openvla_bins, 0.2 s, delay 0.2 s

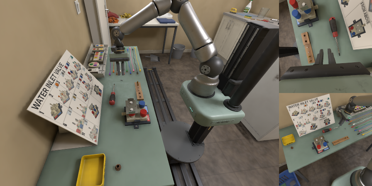R -115 -122 794, 4 95 31, -100 2 8, 14. Base. Camera 1379, 3 -74 -67

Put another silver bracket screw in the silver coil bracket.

122 124 154 154 71 101 32 128 128 128
